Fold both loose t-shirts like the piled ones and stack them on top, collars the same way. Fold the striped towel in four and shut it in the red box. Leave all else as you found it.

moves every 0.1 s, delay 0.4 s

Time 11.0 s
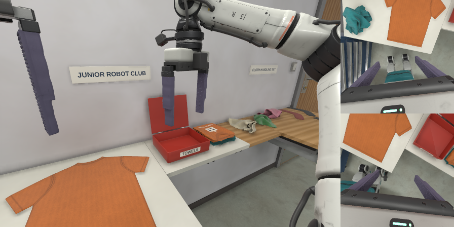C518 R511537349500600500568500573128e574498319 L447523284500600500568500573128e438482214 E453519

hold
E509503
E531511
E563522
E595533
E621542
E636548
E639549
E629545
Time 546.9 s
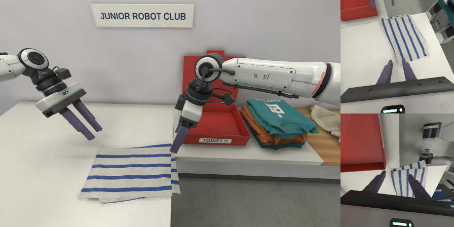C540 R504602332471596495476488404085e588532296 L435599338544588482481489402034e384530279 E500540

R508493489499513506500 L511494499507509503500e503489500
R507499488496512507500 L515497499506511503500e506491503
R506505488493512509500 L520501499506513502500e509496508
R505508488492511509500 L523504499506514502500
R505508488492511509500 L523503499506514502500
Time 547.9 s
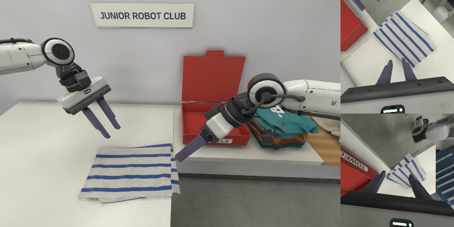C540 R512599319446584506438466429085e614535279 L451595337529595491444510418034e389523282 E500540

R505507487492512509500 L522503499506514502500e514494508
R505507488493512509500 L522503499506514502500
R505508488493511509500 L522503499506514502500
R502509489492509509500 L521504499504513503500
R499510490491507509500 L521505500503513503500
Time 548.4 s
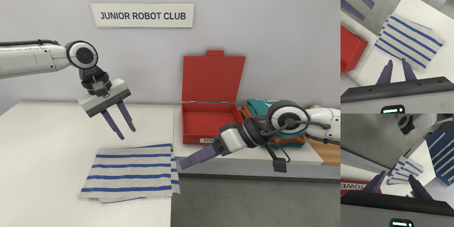C540 R515603312433574507433445450085e623542268 L464597336524597495423516438034e395523287 E500540

R499511491491506509500 L520506500502513503500
R499510490492506509500 L519506499502512504500
R498509490492506509500 L520505499502512504500e523498509
R498510490491506510500 L521505499502512504500e525498509
R498510491491506510500 L520506500502512504500e524500508
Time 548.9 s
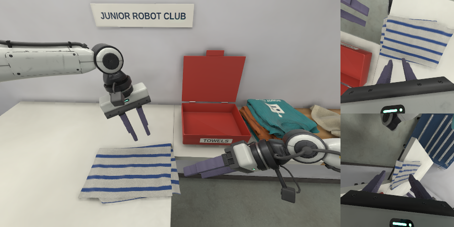C540 R516608305422562511438426475085e629548256 L477599336517598498408516464034e407522293 E500540

R498510490492506509500 L520506500502512503500e525502508
R499510490492506509500 L520506499502513503500
R499509492492506508500 L518505499502512504500
R500506495495504505500 L511503500501507502500
L504501500
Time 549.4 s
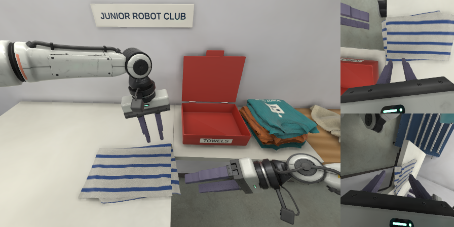C540 R516613300414549511450414493085e630553252 L487602336510600498402509485034e418522297 E500540

hold
hold
R490503501
R481506503
R478508504
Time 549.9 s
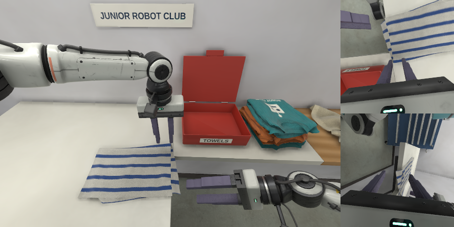C540 R515617297410541514460409506085e631557247 L494604335505600499400505502034e426523299 E500540

R479508504
R479508503
R479508503
R480510504
R483511503
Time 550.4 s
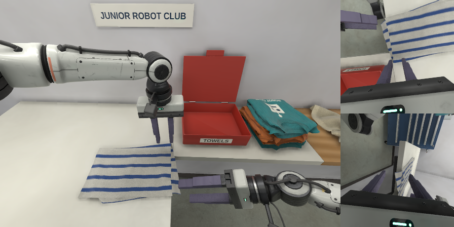C540 R509619298410541514460409506085e628561253 L494604335505600499400505501034e426523299 E500540

R490507501
hold
hold
hold
hold
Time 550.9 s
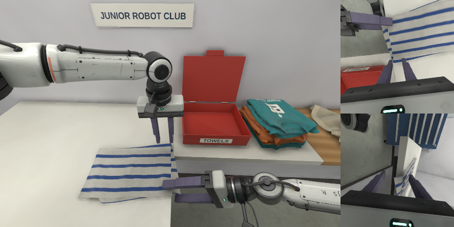C540 R498624300410541514460409506085e621566263 L494604335505600499400505501034e426523299 E500540

R500503500
R500506501
R499507501
R499507501
R500504500
hold
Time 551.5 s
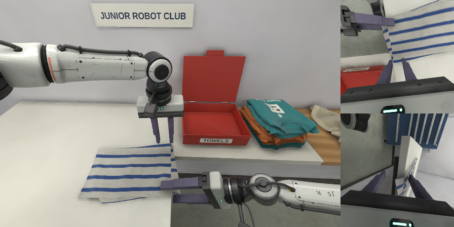C540 R497626300410541514460409506085e620566264 L494604335505600499400505501034e426523299 E500540

R504502500
R508502500
R510502500
R509502499
R509502499
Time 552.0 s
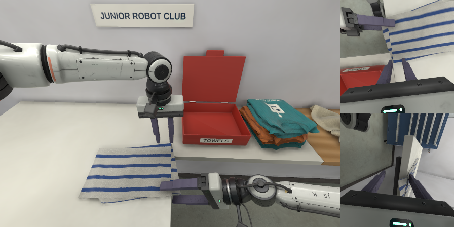C540 R497627300409540514460408506085e620569263 L494604335505600499400505501034e426523299 E500540

R510502500
R510502500
R509502500
R506502500
hold
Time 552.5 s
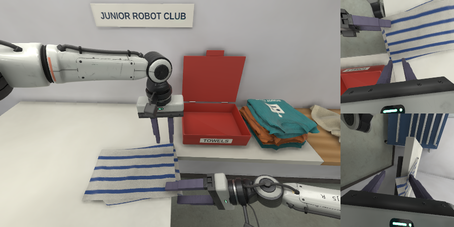C540 R501627300409540514460408506086e622569259 L494604335505600499400505501034e426523299 E500540

hold
hold
hold
hold
hold
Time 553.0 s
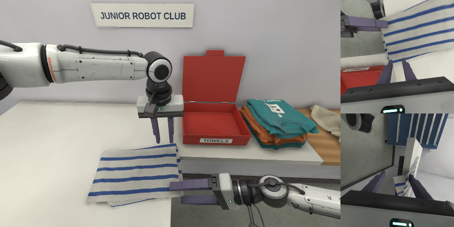C540 R504627300409540514460408506086e623568257 L494604335505600499400505501034e426523299 E500540

L492500488499500501473
L485500475499499502500
R501501500 L481500471499498501500e478491493
L481500471498499501500e478491492
L481500471497499501500e480494492
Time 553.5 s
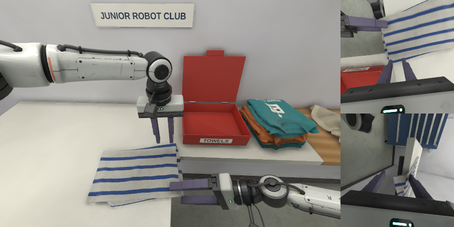C540 R504627300409540514460408506086e623568257 L494604335505600499400505501034e426523299 E500540

L482500471497499502500e481495492
L482500471497499502500e482495492
R501501500 L482501470
L481505468498499501500
L480509467498498501500
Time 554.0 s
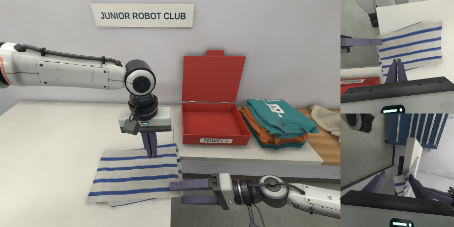C540 R504627300409540514460408506085e624568257 L483604317503600497400502499004e413518295 E500540

L480511467
L480511466499499501500e483499489
L480511466499498502500
L481510468
L488507480
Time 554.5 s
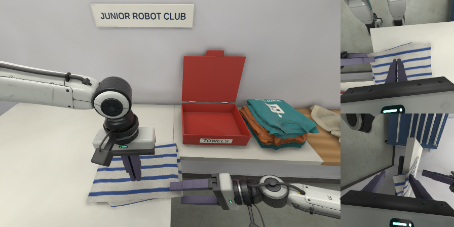C540 R504628300410540514460408506085e624568257 L473607301501600494400501497004e403518290 E500540

hold
hold
L500500501499500500500
L500500500
L500501500
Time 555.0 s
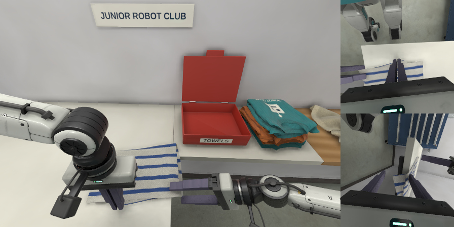C540 R504627300410540514460409506085e624568257 L464612287500600494400500495004e394519285 E500540

L498509501500498501500
L496518503500496501500
L497517502
L499510501
L500504500
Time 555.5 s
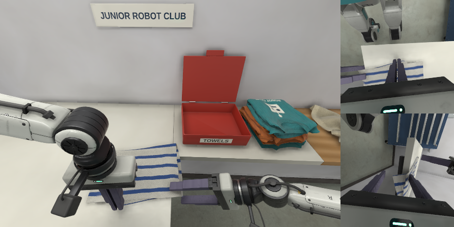C540 R504627300410540514460408506085e624568257 L464613287499600493400499493004e394520285 E500540

L499504500
L496504500
L493503500
L491503499
L489504499
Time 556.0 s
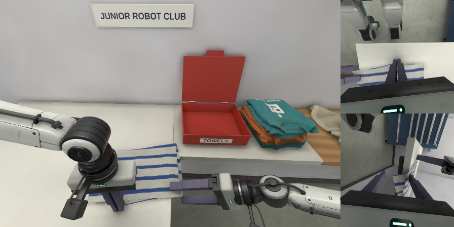C540 R504627300410540514460409506085e624568257 L463618288499600493400499491004e394522286 E500540

L489503498e492498494
L489503498
L489503498
L489503498
hold
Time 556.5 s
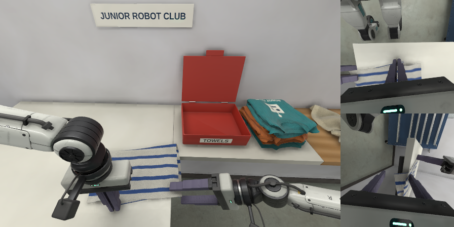C540 R504627300410540514460408506086e623568257 L460618288500600494400500491004e391523284 E500540

L496503499
hold
hold
hold
hold
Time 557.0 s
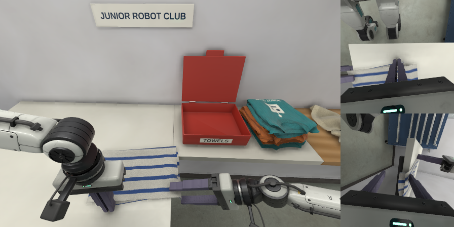C540 R504627300410540514460408506086e623568257 L457618287500600494400500491004e388522281 E500540

hold
hold
hold
hold
hold
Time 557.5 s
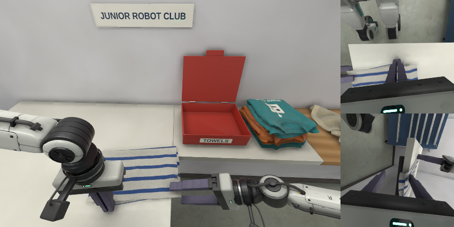C540 R504627300410540514460408506086e623568257 L457618287500600493400499491004e388522281 E500540

hold
hold
L495503499
L492503499
L491503499
L491503499
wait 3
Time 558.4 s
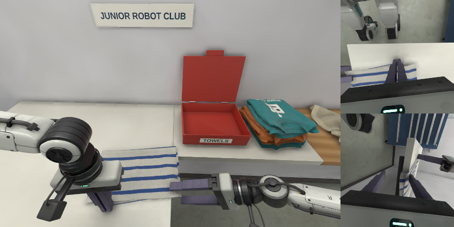C540 R504627300410540514460408506086e623568257 L455618287500600493400500491004e387522280 E500540

hold
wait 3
L499493497
L500484495
L501486497
hold
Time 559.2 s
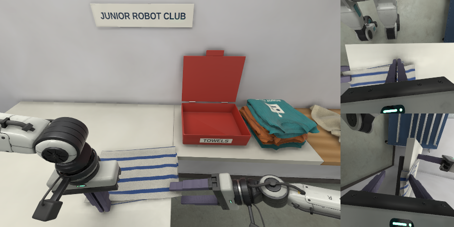C540 R504627300410540514460408506086e623568257 L454618287500600493400499491004e385523279 E500540

L500499500
hold
L502499502500500500530
L510495511
L520491520501501500500
L524490523e523490517
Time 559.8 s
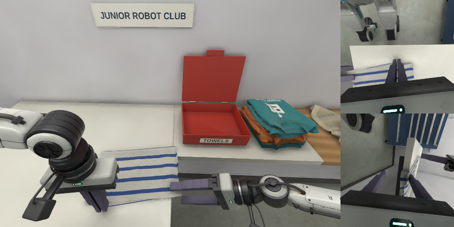C540 R504627300410540514460408506085e624568257 L454613286499600493400499491004e385521277 E500540

L525489523501500500500e524490516
L525489524e523493515
L524489525502501499500e523495513
L524489524
L524490524
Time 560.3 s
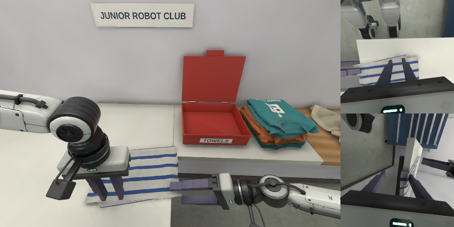C540 R504627300410540514460409506086e624568257 L462609294499600494400498492034e395517285 E500540

L525496526501501500500
L527502528502501500500
L528504528e531504513
L528505528502501499500e530504511
L528505529
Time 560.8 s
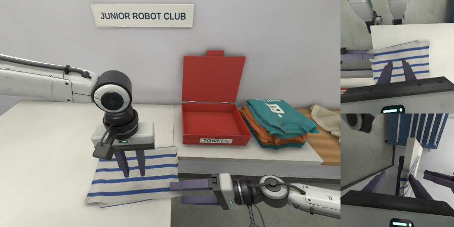C540 R504628300410540514460409506085e624568257 L476603308499600496400499493034e408516292 E500540

L528504529502501500500
L528504528502502500500
L526504526
L515503516
L505501506
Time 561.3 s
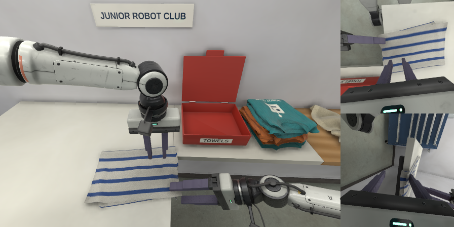C540 R504627300410540514460409506085e624568257 L492605323500600498400499495034e426520299 E500540

hold
hold
L501507503501500500504
L503513505501499500500
L504516506e508508502
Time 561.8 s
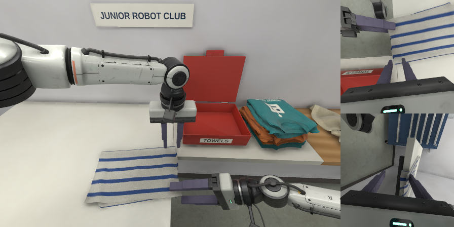C540 R504627300410540514460409506085e624568257 L501607332499600499400499496034e435523300 E500540

L504516506500499500500e507507501
L502514503e504507501
L500511501e502506501
L500509500e501505501
L500509500e501505501
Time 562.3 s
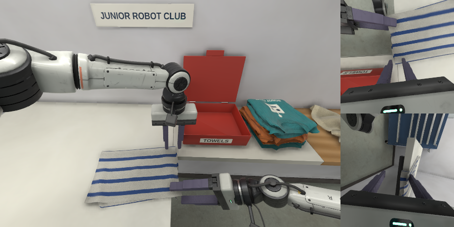C540 R504627300410540514460408506085e624568257 L502611334499600500400499495034e437526301 E500540

L500506500e500502500
hold
hold
hold
L500501500500500500497
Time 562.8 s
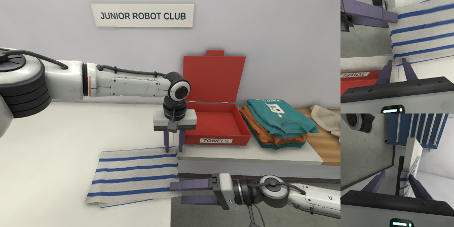C540 R504627300410540514460409506085e624568257 L502618335499600500400499495038e439529302 E500540

hold
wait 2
L500501500500500499497
hold
L500501500500500500497
hold
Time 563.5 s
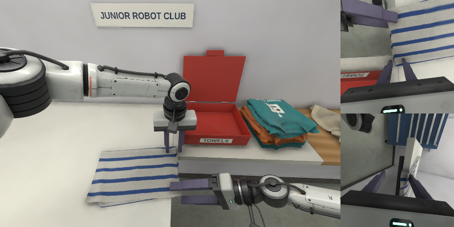C540 R504627300410540514460408506085e624568257 L502618335499600500400499495035e439529302 E500540

L500501500500500500497
hold
L501501500500500500497
hold
L500501500500500500497
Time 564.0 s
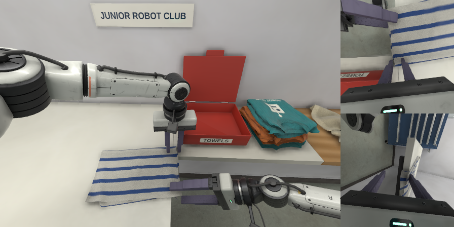C540 R504627300410540514460408506085e624568257 L502618335499600500400499495026e439529302 E500540

hold
L500501501500500499497
hold
L500502500500500500497
hold
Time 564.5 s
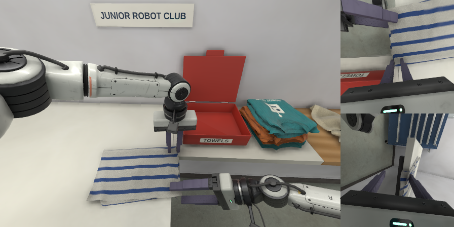C540 R504627300410540514460408506085e624568257 L502618335499600500400499495021e439529302 E500540

L499502500500500500497
hold
L500502500499500500497
hold
L499502500500500500497
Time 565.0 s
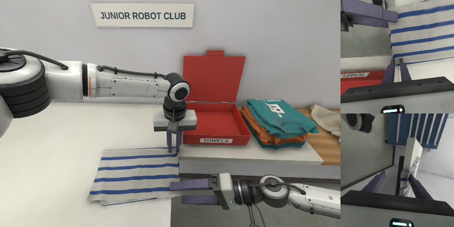C540 R504627300410540514460408506085e624568257 L502618335500600500400500495015e439529302 E500540

hold
L499502500500500500497
hold
hold
hold
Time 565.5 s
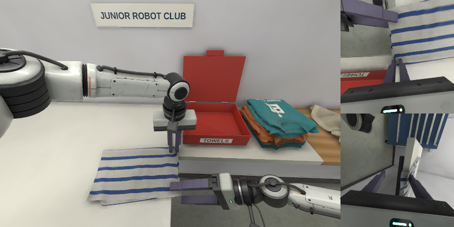C540 R504627300410540514460408506085e624568257 L502618335500600500400500495012e438529302 E500540

hold
hold
L499502500500500501495
L499502500500500501495
L500502500500500500495
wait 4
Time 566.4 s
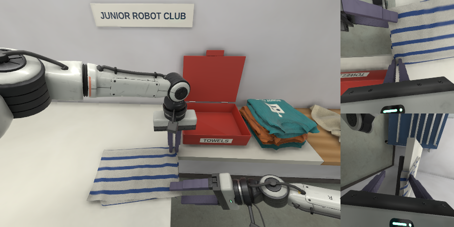C540 R504627300410540514460408506085e624568257 L502617335500600500400500495008e438529302 E500540

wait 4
L500502499
L500500499
L500498500
L500497500500500500490
L500495500
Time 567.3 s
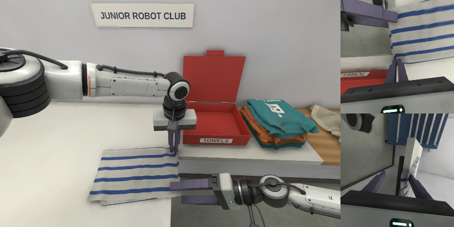C540 R504627300410540514460408506085e624568257 L502617335500600500400500495006e438529302 E500540

L500492499
L500491499
L500492499
L500495500
hold
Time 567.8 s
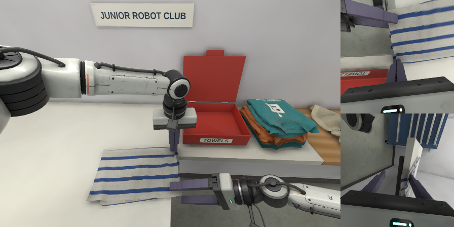C540 R504627300410540514460408506085e624568257 L502615335500600500400500495002e438528301 E500540

L500500500
hold
hold
hold
R497494499
